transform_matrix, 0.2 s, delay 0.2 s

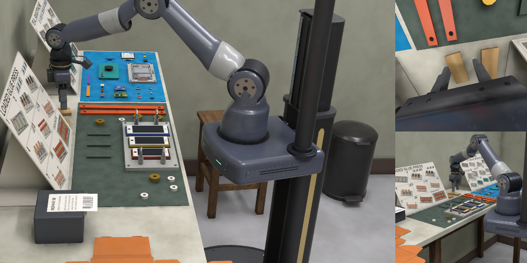R 548 -347 47, -2 1 -100, 10 99 1, 54. Base. Camera 894 1560 900, -36 -82 -44, -93 37 7
matrix: -0.995 0.101 -0.020 0.548 0.101 0.995 0.008 -0.347 0.020 0.006 -1.000 0.047; gripper: 0.054
base: 0.000 0.000 0.000

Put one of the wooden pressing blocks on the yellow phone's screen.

matrix: -0.995 0.094 -0.010 0.566 0.094 0.996 0.006 -0.365 0.011 0.005 -1.000 0.035
